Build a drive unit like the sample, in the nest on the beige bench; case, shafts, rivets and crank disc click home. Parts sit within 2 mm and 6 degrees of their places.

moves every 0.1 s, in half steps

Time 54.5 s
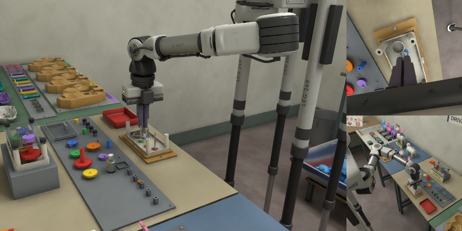C522 R480602479500600499589501545002e557525435

R500510500
R500506500
R500502500
hold
hold
R500500500500500500520
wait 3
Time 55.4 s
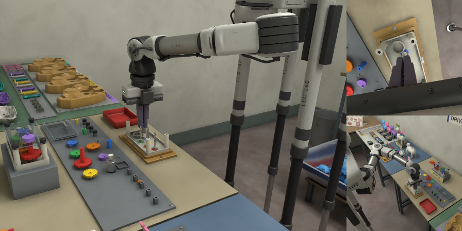C522 R480602479500600499589500545002e557525435

hold
hold
hold
R500490500
R501476498
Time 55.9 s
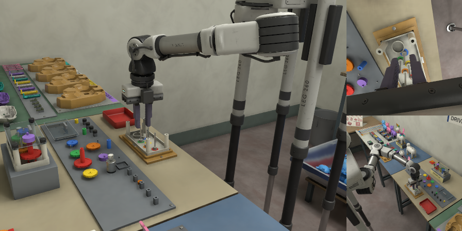C522 R480601479500600499589500545022e557525435

R500452496
R501438485500498500500e519478503
R502450452500494500500
R503478417500488500500
R505504395500486500500
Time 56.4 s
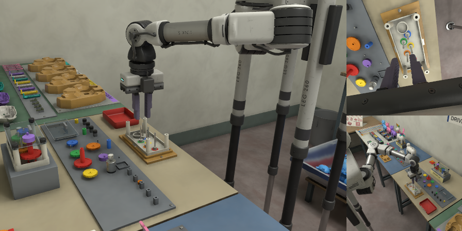C522 R481591467500600499587500550022e563521435

R506518394500486500500
R506526394500486500500
R506530394500486500500
R503534394500486500500
R504536397498486499500
